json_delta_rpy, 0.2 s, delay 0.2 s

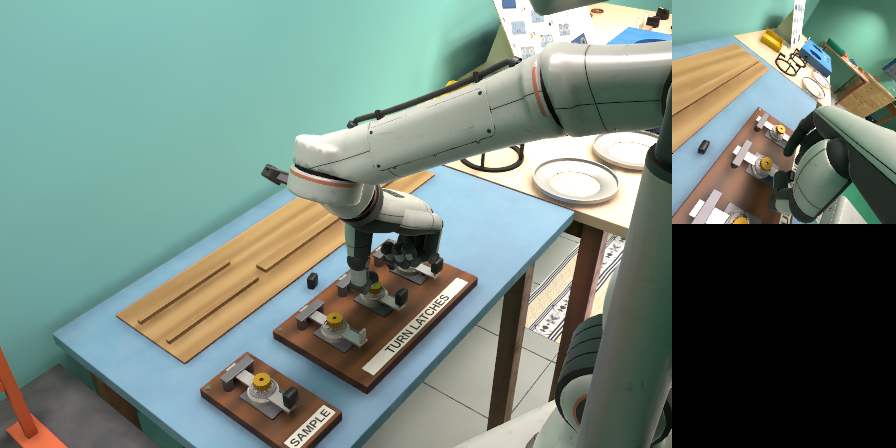R 414 100 76, 0 1 -100, 39 -92 -1, 15, tips 24 41 155, 25 92 157, 9 62 105, -14 57 94, -30 56 84. Base. Camera -288 490 736, 75 -34 -57, -44 -90 -4

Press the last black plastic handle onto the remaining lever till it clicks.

{"arm": {"position": {"x": 37.0, "y": 21.6, "z": -7.6}, "rotation": {"roll": 0.1, "pitch": 0.2, "yaw": 4.3}}}
